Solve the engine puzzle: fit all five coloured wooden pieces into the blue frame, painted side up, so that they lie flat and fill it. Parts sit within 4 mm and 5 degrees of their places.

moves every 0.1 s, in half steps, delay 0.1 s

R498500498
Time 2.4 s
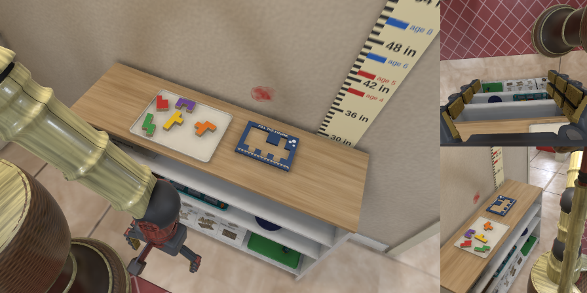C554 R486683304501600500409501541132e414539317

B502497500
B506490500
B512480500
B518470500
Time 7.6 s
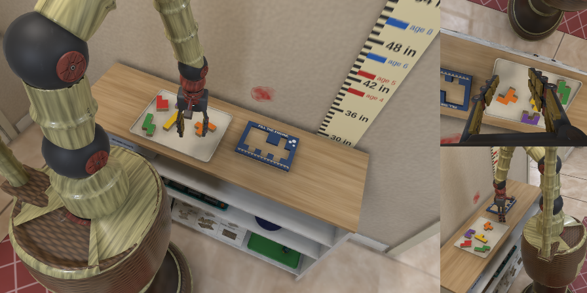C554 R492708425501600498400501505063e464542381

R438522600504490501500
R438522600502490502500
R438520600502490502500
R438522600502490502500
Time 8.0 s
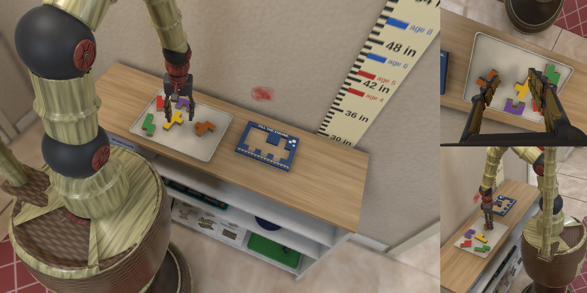C554 R479712445501600499400501498063e458548394

R438522598502490502500
R438522598502490502500
R440520598502492502500
R445518591502492502500
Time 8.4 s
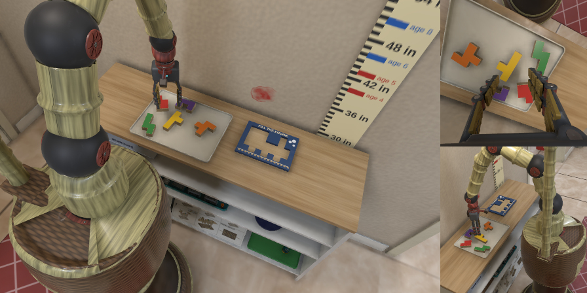C554 R466716465501600499400501491063e451555406

R453518578502492502500
R463514560
R473510547502496502500
R482506531
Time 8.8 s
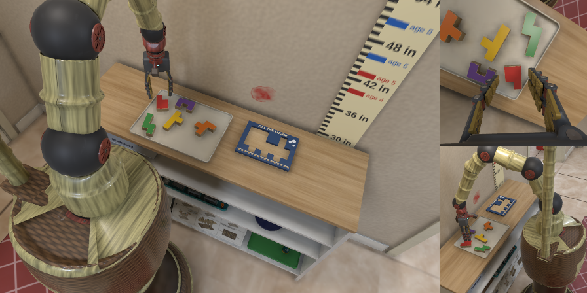C554 R457719479501600499401501487063e446561414

R488504516502498502500
R495502507
hold
hold
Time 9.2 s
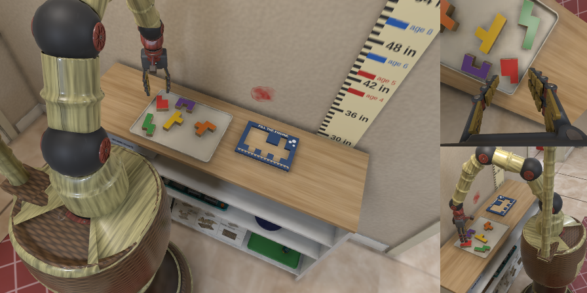C554 R455720482500600500401500486063e446562415

hold
hold
hold
R501498494
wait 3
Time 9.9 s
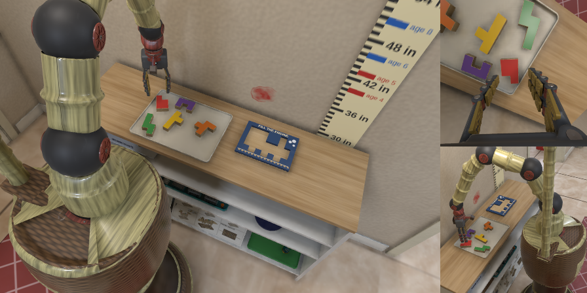C554 R456720481500600500401500486063e446562415

R510504500
R519510505
R517522504500502500500
R506536501
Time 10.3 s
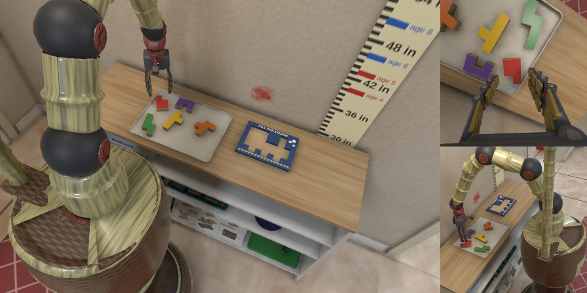C554 R458722482500600500401500487063e448564417

R500554498
R497566496
R500556498
R499540496502500500478
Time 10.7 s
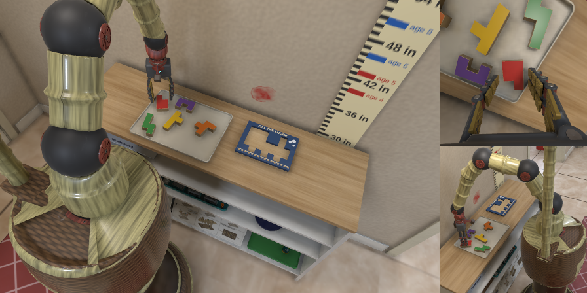C554 R458734482500600499401500487063e448573422

R502520498
R499512496
hold
hold
